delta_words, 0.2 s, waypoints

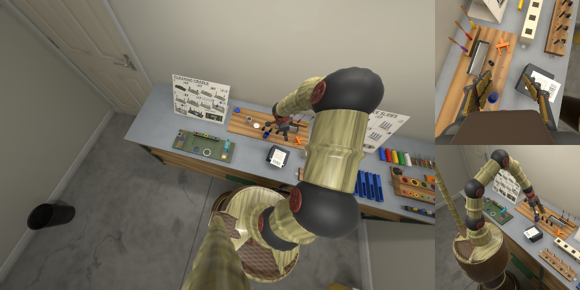R 432 830 433, 45 90 1, 3 -1 -100, 77. Base. Camera 1016, 0 92 39, 100 0 0

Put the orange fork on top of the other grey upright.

R right 110 down 20 away 20 ccw 8 tipleft 7 B500500500
